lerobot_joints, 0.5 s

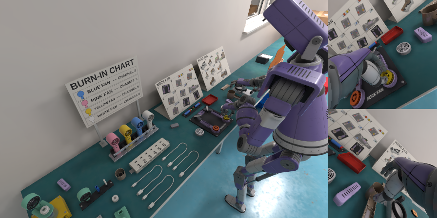R joints 39 74 -72 128 -24 -56 94, 397 -264 109, 38 -7 -92, 92 6 38, 66, tips 15 6 124, 24 88 125, 6 88 125, -10 40 66. L joints 20 17 -57 122 -18 -88 54, 314 -4 56, 0 0 -100, -100 5 0, 14, tips 16 -33 123, 23 -62 125, 6 -62 124, -10 -40 66. Torso joints 497. Base. Camera -23 918 899, 56 -51 -65, -70 -71 -5
{"right_j1.pos": 39.0, "right_j2.pos": 73.9, "right_j3.pos": -71.9, "right_j4.pos": 128.4, "right_j5.pos": -24.0, "right_j6.pos": -55.9, "right_j7.pos": 94.2, "right_grip.pos": 69, "right_thumb_x.pos": 14.9, "right_thumb_y.pos": 6.4, "right_thumb_z.pos": 123.9, "right_index_x.pos": 23.5, "right_index_y.pos": 87.5, "right_index_z.pos": 125.0, "right_middle_x.pos": 6.5, "right_middle_y.pos": 87.7, "right_middle_z.pos": 125.0, "right_ring_x.pos": -10.0, "right_ring_y.pos": 40.3, "right_ring_z.pos": 65.9, "left_j1.pos": 19.9, "left_j2.pos": 17.1, "left_j3.pos": -56.5, "left_j4.pos": 121.9, "left_j5.pos": -18.1, "left_j6.pos": -87.6, "left_j7.pos": 54.0, "left_grip.pos": 15, "left_thumb_x.pos": 15.6, "left_thumb_y.pos": -32.6, "left_thumb_z.pos": 123.3, "left_index_x.pos": 23.3, "left_index_y.pos": -61.7, "left_index_z.pos": 124.6, "left_middle_x.pos": 6.3, "left_middle_y.pos": -62.4, "left_middle_z.pos": 124.2, "left_ring_x.pos": -9.9, "left_ring_y.pos": -40.5, "left_ring_z.pos": 66.1, "t1.pos": 497.3, "forward.pos": 0.0, "left.pos": 0.0, "turn_left.pos": 0.0}

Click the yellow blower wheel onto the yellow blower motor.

{"right_j1.pos": 39.0, "right_j2.pos": 73.9, "right_j3.pos": -71.9, "right_j4.pos": 128.4, "right_j5.pos": -24.1, "right_j6.pos": -55.9, "right_j7.pos": 94.2, "right_grip.pos": 69, "right_thumb_x.pos": 14.8, "right_thumb_y.pos": 6.7, "right_thumb_z.pos": 123.9, "right_index_x.pos": 23.4, "right_index_y.pos": 88.0, "right_index_z.pos": 124.8, "right_middle_x.pos": 6.6, "right_middle_y.pos": 87.9, "right_middle_z.pos": 124.7, "right_ring_x.pos": -10.0, "right_ring_y.pos": 40.5, "right_ring_z.pos": 65.9, "left_j1.pos": 19.6, "left_j2.pos": 17.3, "left_j3.pos": -56.6, "left_j4.pos": 120.9, "left_j5.pos": -18.4, "left_j6.pos": -86.5, "left_j7.pos": 54.4, "left_grip.pos": 18, "left_thumb_x.pos": 14.9, "left_thumb_y.pos": -30.7, "left_thumb_z.pos": 124.0, "left_index_x.pos": 23.8, "left_index_y.pos": -63.1, "left_index_z.pos": 125.0, "left_middle_x.pos": 6.3, "left_middle_y.pos": -63.6, "left_middle_z.pos": 125.3, "left_ring_x.pos": -9.9, "left_ring_y.pos": -40.3, "left_ring_z.pos": 66.3, "t1.pos": 497.3, "forward.pos": 0.1, "left.pos": 0.0, "turn_left.pos": 0.0}
